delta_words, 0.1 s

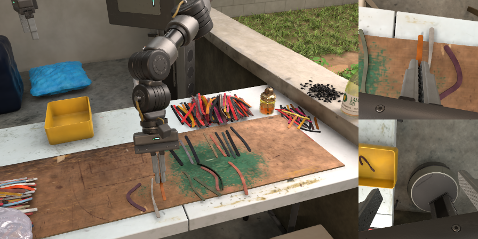R -546 301 1141, 0 100 0, -59 0 81, 110. L -71 551 629, 6 91 -40, -99 0 -15, 3. Camera 616, -2 52 86, 100 4 0

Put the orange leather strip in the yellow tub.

R right 0 L left 2 up 1 away 2 tipaway 0 close 3
